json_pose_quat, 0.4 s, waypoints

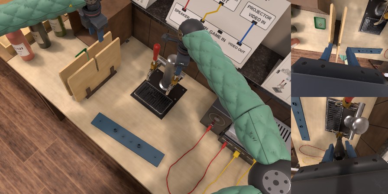R 838 -309 289, 0 0 -100, 100 1 0, 36. L 854 50 340, 0 0 -100, -47 -88 0, 44. Base. Camera 269 -274 1073, 45 7 -89, 27 -96 6
{"right": {"position": [0.838, -0.309, 0.289], "rotation": [0.002, -0.703, -0.711, 0.001], "gripper": 0.036}, "left": {"position": [0.854, 0.050, 0.340], "rotation": [0.001, -0.971, 0.240, 0.001], "gripper": 0.044}, "base": [0.000, 0.000, 0.000]}

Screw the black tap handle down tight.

{"right": {"position": [0.837, -0.308, 0.290], "rotation": [0.002, -0.316, -0.949, -0.003]}, "left": {"position": [0.853, 0.052, 0.340], "rotation": [0.001, -0.971, 0.240, 0.000]}}
